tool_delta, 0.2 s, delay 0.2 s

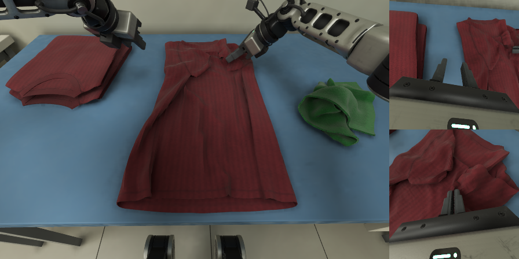R 123 321 563, -59 74 32, 48 0 88, 4. L -168 240 496, 18 74 65, 96 0 -27, 34. Base. Head 0 52. Camera 1156, 0 79 62, 100 0 0

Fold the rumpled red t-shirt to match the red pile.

R517494497497500503496
